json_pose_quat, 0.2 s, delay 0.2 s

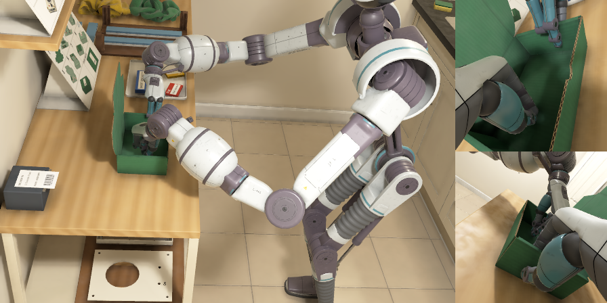R 744 -113 43, 5 32 -94, 4 94 33, 2, tips 23 41 153, 25 71 153, 8 56 77. L 766 56 23, 1 -1 -100, -63 77 -1, 0, tips 18 -51 152, 26 -62 154, 9 -56 79. Base. Camera 721 1583 1246, -12 -78 -61, -99 7 11
{"right": {"position": [0.744, -0.113, 0.043], "rotation": [0.020, 0.025, 0.986, 0.165], "gripper": 0.002, "thumb": [0.023, 0.041, 0.153], "index": [0.025, 0.071, 0.153], "middle": [0.008, 0.056, 0.077]}, "left": {"position": [0.766, 0.056, 0.023], "rotation": [0.004, -0.337, 0.942, -0.005], "gripper": 0.000, "thumb": [0.018, -0.051, 0.152], "index": [0.026, -0.062, 0.154], "middle": [0.009, -0.056, 0.079]}, "base": [0.000, 0.000, 0.000]}

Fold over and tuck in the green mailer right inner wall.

{"right": {"position": [0.744, -0.116, 0.045], "rotation": [0.005, 0.024, 0.987, 0.158], "gripper": 0.026, "thumb": [0.021, 0.025, 0.153], "index": [0.022, 0.092, 0.155], "middle": [0.008, 0.057, 0.100]}, "left": {"position": [0.765, 0.057, 0.008], "rotation": [-0.003, -0.334, 0.942, 0.003], "gripper": 0.033, "thumb": [0.021, -0.020, 0.154], "index": [0.021, -0.096, 0.155], "middle": [0.009, -0.055, 0.090]}}
